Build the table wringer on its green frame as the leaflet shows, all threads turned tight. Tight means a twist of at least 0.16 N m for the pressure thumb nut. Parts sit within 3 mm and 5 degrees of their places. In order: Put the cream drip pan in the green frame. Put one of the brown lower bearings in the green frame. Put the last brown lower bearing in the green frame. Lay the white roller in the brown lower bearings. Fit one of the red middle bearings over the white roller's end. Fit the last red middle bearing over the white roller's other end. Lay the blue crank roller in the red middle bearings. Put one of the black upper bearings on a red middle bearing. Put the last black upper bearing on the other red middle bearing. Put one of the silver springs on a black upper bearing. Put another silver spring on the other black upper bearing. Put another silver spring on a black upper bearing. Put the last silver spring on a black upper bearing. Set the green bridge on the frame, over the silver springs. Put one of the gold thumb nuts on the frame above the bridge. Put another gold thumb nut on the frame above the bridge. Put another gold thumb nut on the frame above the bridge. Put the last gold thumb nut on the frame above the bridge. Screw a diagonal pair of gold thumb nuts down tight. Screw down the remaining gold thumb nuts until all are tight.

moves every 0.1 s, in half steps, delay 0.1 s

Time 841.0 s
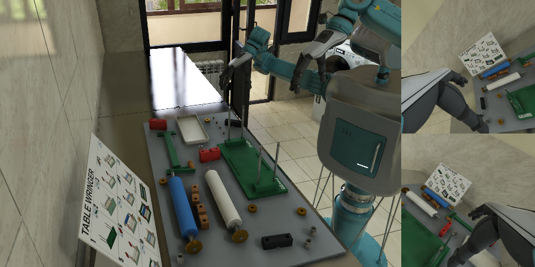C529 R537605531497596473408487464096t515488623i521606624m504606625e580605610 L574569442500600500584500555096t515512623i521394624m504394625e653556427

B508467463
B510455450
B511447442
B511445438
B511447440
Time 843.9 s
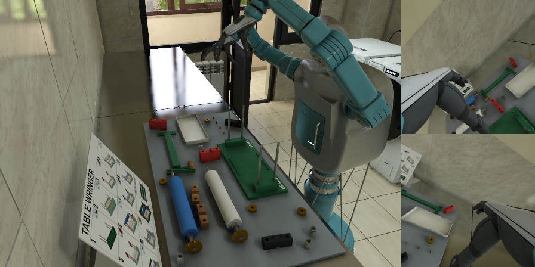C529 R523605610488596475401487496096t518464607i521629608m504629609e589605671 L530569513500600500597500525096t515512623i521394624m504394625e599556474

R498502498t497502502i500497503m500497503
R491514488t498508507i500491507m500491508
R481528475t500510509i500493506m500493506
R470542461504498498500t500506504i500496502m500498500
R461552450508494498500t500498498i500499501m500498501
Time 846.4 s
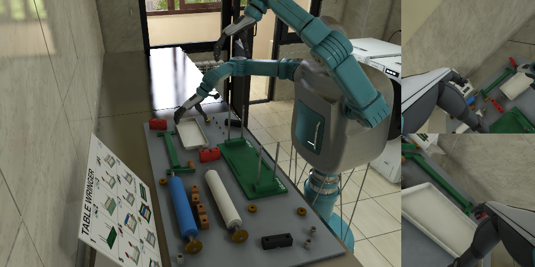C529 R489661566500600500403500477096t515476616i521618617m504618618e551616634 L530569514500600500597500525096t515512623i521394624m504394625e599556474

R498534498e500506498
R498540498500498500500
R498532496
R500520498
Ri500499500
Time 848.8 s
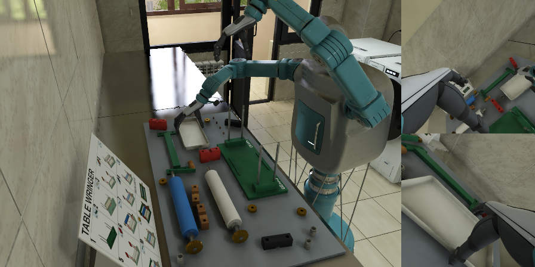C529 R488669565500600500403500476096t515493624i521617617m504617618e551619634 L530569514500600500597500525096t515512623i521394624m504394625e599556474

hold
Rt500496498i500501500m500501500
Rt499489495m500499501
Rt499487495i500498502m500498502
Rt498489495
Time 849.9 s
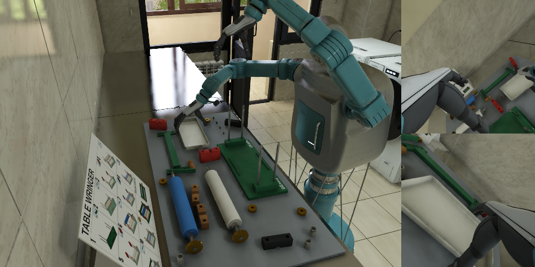C529 R488668565500600500403500476096t515477617i521618617m504618618e551619634 L530569514500600500597500525096t515512623i521394624m504394625e599556474

R500462498
R500472500t500499499m500501500
hold
hold
hold
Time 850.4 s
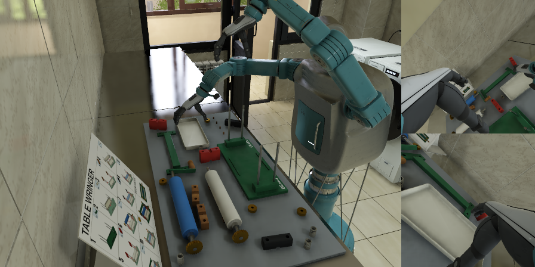C529 R488661565500600500403500476096t516476616i521618617m504619618e550616634 L530569513500600500597500525096t515512623i521394624m504394625e599556474

hold
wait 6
R495514486500502502500
R493530474500504502500
R495540478
R497538490
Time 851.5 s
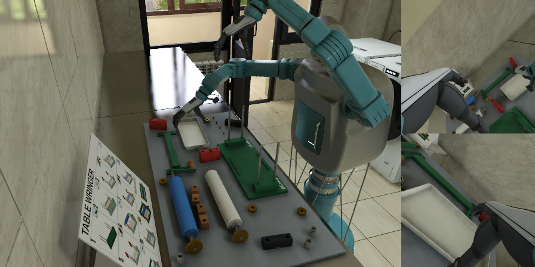C529 R487665562499600500403499478096t516476616i521618617m504619618e549617631 L530569513500600500597500525096t515512623i521394624m504394625e599556474

R498524498
hold
R500500500
Rt500501501i500497502m500496502
Rt500508505i500492505m500491505
Rt500511507i500488507m500488507
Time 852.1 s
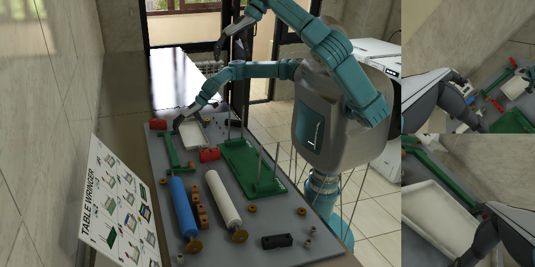C529 R487669561499600500403499478096t516476616i521617617m504618619e549620630 L530569513500600500597500525096t515512623i521394624m504394625e599556474

Rt500510506i500488506m500489505
Ri500495503m500495502
Rt500507502i500497501m500499500
Rt500518504i500490502m500496500
Rt500527505i499483504m500492501
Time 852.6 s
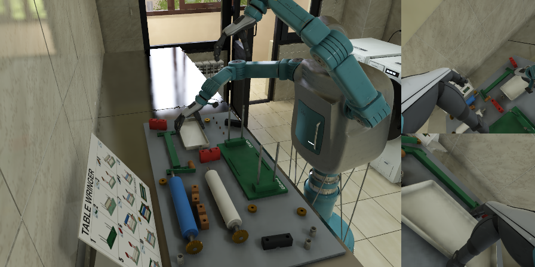C529 R487669561499600500403499478096t515484622i521610623m504608625e549620630 L530569513500600500597500525096t515512623i521394624m504394625e599556474

Rt501530505i499481504m500491501
Ri499482504
Ri500482504
Ri500483504
hold
R500500500 L502502498
R500482500t501524505i499487504m500494501 L509510482
R502456500t500519505i499489503m500496501 L518520461
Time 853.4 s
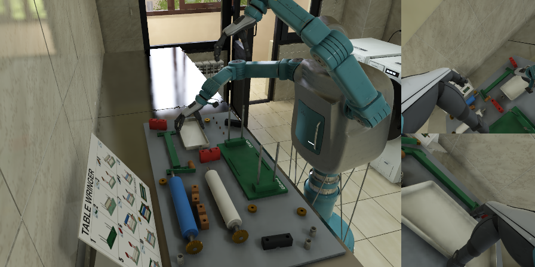C529 R487668561498600500403498478096t515485622i521608623m504606625e549620630 L530569513500600500597500525096t515512623i521394624m504394625e599556474

R500424498t500516504i499491502m500497500e498460500 L529530438504498504500
R500404500t500519504m500495500e496450496 L538540424506494506500
R500394500t500521503i500490502m500490501e498450494 L542546414506494506500
R500392500t500490498i501507498m500500501e497452490 L541548410506494506500
R500410500 L536538426504494504500
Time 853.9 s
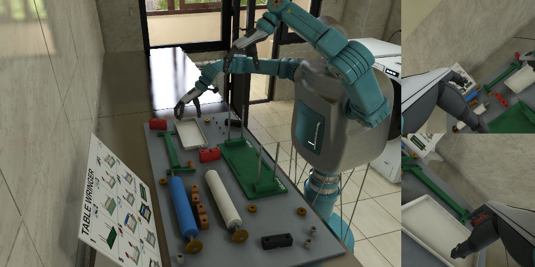C529 R487649561499600500403499478077t515505627i520593628m504601625e549610630 L538577497496600503596503528096t515512623i521394624m504394625e606560450

R502454498i501512497 L518520463
Rm500502499 L504504494
hold
R498502502
hold
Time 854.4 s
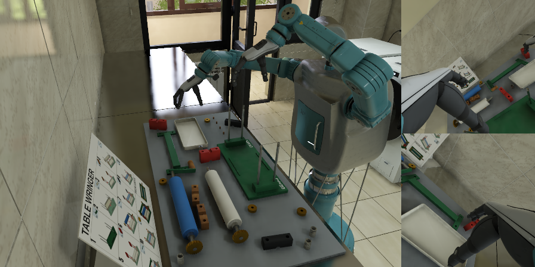C529 R487637561499600500403499478096t515491624i521600626m504603625e548605628 L542582488494600505595504530096t515512623i521394624m504394625e611564440

hold
R500518494t500499500i500503499
R501536486t500494497i500509496m500506498 L500500500
R501558478t500489494i500516493m500511495
R501570476t500486492i500516492m500513493
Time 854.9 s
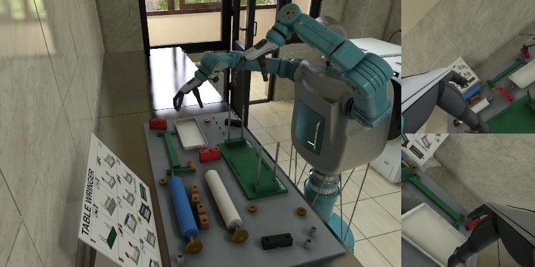C529 R487641560499600500403499478096t515488623i521602626m504605625e548607627 L542582488494600505595504530096t515512623i521394624m504394625e611564440

R501576478500498498500t498490495i500513493
R501570482t499495498i500510494
R499554490t500498499i500508495
R500538496t500500499i500506496
R502520500t501500499i501504496e500502502
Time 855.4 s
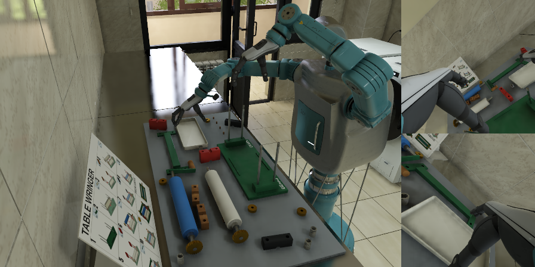C529 R487658555500600500403500477096t514475617i521616619m504618618e547615625 L542582488494600505595504530096t515512623i521394624m504394625e611564440

hold
hold
R500500500i500499500
hold
hold
R500518500
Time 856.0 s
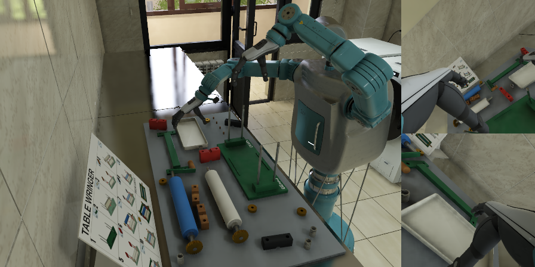C529 R487661555500600500403500477096t515476616i522619617m504618618e547615625 L542582488494600505595504530096t515512623i521394624m504394625e611564440

R500534500
R498540500
R498532500
R500520500
hold
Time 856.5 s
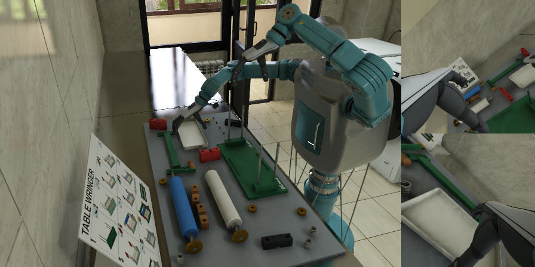C529 R487668555500600500403500477096t515476616i521618617m504618618e547619625 L542582488494600505595504530096t515512623i521394624m504394625e611564440

hold
Rt500502501i500496502m500498502
Rt500509505i500491506m500493505
Rt500512507i500488507m500489507
Rm500488505
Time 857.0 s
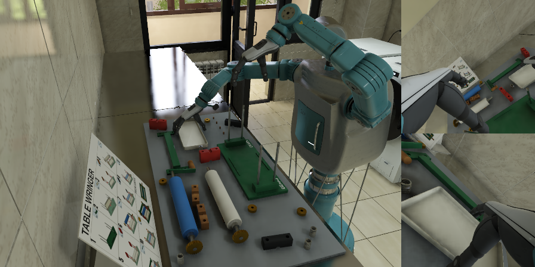C529 R487669555500600500403500477096t515480619i521613621m504614621e547620625 L542582488494600505595504530096t515512623i521394624m504394625e611564440

Rt500506503i500496502m500495503
Rt500503501i500496502m500501500
Rt500514504i499491503m500498500
Rt500524505i499484504m500494500
Rt501531505i499480505m500490501
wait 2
R500480500i499480505 L507508484
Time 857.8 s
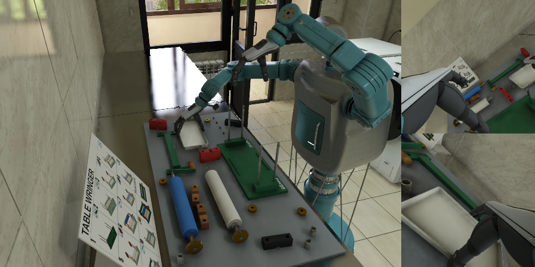C529 R487669555500600500403500477096t515487622i521608623m504607624e547619625 L542582488494600505595504530096t515512623i521394624m504394625e611564440

R500456500 L516518465
R498426498t501526504i500482505m500491501 L525528447502498502500
R500406498t500522504i500484504m500493501e498454496 L533534432504496506500
R500394500t500519504i500486504m500494501e498446492 L538540422506494508500
R500392500t500517504i499487504m500495501e500448492 L540542418506494506500
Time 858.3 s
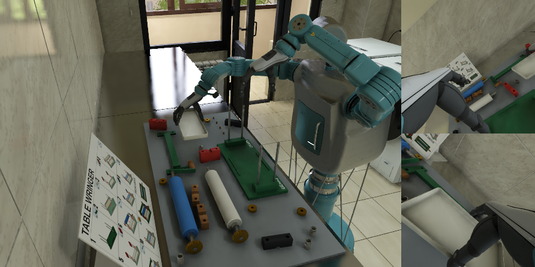C529 R487652555500600500403500477096t515486622i521608623m504607624e547613625 L548589475491599507594506532096t515512623i521394624m504394625e618570430

R502392498t500516504i499488504e499450486 L540544418506494506500
R504394496t500516504i499489504e501450484 L540544420506492506500
R513396485t500515504m500496501e501446474 L542542420506492508500
R527402473t501524505i500485504m500494501 L540542418506494508500
R542418454t501530505i500483504m500493500 L540544418506494506500
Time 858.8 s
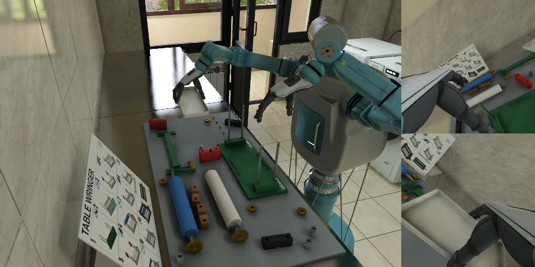C529 R489624553500600500403500477096t515484622i521607624m504606625e547600621 L558600454484598512592511539096t515512623i521394624m504394625e636586415

R553438439t501531505 L540544418506494506500
R563460431t501528503i499485502m501489501 L536540426504494506500
R570476424t500482497i500514496m500503500 L531534434504496506500
R568486424500498500500m500505500e501478450 L524524451
R544494452e502484468 L513512475
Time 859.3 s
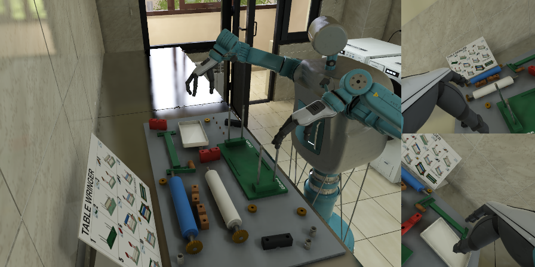C529 R505611535500600500403500477076t516504627i521591628m504600625e547590609 L567611434478596516589513543096t515512623i521394624m504394625e656604410

L502504494
R500502502
hold
L500500500500498500500
hold
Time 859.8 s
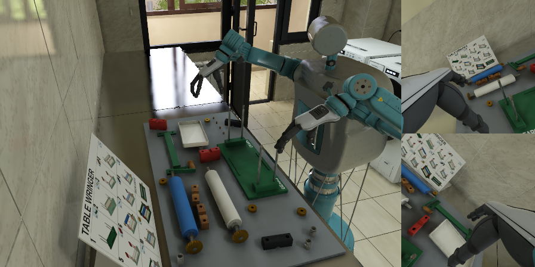C529 R509611531500600500403500476096t515490624i521599626m504603625e547588605 L568612433478596516589513543096t515512623i521394624m504394625e659606410

hold
R490518508t500498499i500507498m500503500 L500500500
R483538517t500492496i500514494m500509497
R471560525500502500500t500486493i500516492m500514493
R464576532500506500500i500514492
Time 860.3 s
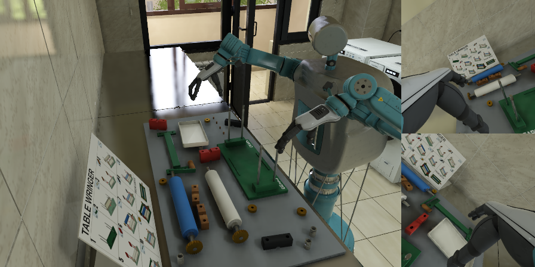C529 R506616533500600500403500476096t515486622i521607624m504609623e546591606 L568612433478596516589513544096t515512623i521394624m504394625e659606410

R458586536500506500500i501511494
R458588538500506500500t500497498i501508495
R460590538500506500500i501506496e500540534
R462592536500508500500i500505496
R465588530500506500500i500504497
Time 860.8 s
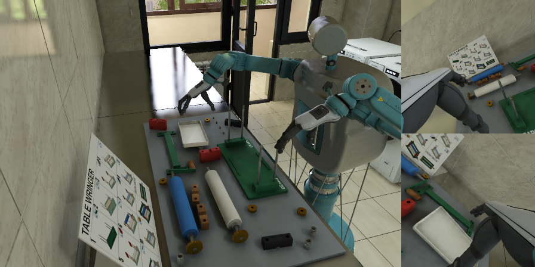C529 R495639543500600500402500482096t516476616i521616619m504618618e545603615 L568611433478596516589513544096t515512623i521394624m504394625e659606410

R473582523500506500500i500504497
R483564515i500504497
R492544506i500504497
R498522502i500504497
Ri500504497
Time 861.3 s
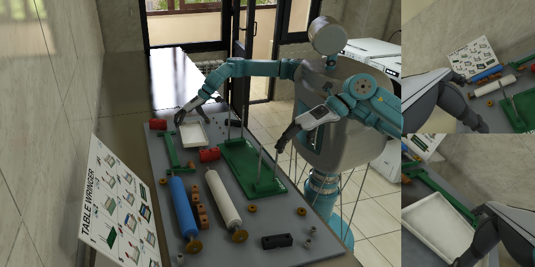C529 R490656548500600500401500485096t516476616i521617619m504618618e545612618 L568612433478596516589513544096t515512623i521394624m504394625e659606410

Ri500504497
hold
hold
hold
hold
hold
Ri501503497
Ri501503497
Ri501503497
Ri500504497
Ri500504497
Ri500504497
Ri500504497
Ri500504497
Ri500504497
Ri500504497
Ri500504497
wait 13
Ri501503497
Ri501503497
Ri500503497
Ri500504497
Ri500504497
Ri500504497
Ri500504497
Ri500504497
hold
Ri501504497
Ri501504497
hold
hold
hold
hold
hold
Ri500503497
Ri500503497
Ri500503497
Ri500504497
R500514502494500500500i500504497
R500532502488500499500i500504497
R498542504486500497500i500504497
